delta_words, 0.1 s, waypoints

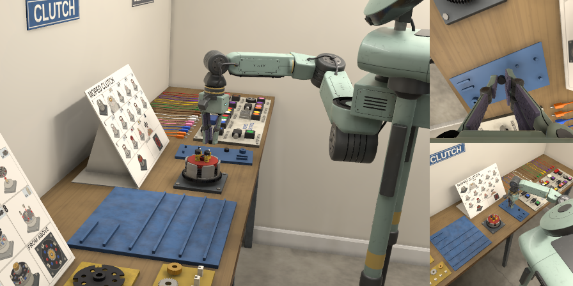R 22 536 1624, 0 100 1, -89 0 46, 15. Base. Camera 1426, 2 32 95, 100 -6 0

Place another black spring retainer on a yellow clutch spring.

R left 5 up 12 near 27 cw 4 close 2 B501500500
